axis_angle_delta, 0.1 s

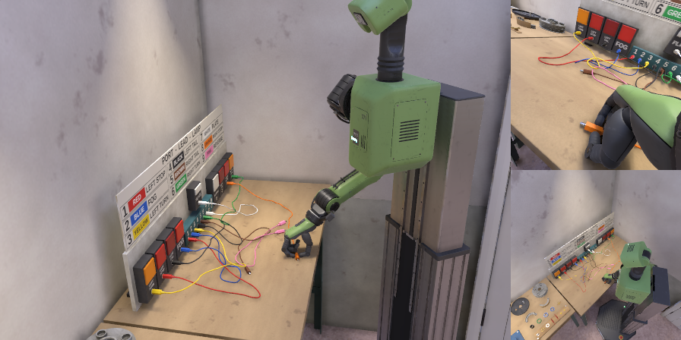R 225 -209 -4, 12 24 -96, 95 -32 4, 4, tips 18 31 106, 18 58 109, 7 44 74, -10 40 66. Base. Camera 730 1014 877, -27 -88 -39, -95 31 -4

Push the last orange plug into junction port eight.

position: 0.0 0.0 -0.2; rotation: 0.65 0.09 0.76 0.1; gripper: 0.2; thumb: 0.0 0.2 -0.1; index: 0.1 -0.3 -0.2; middle: 0.0 0.0 -0.1; ring: 0.0 0.0 -0.1
base: 0.0 0.0 0.0
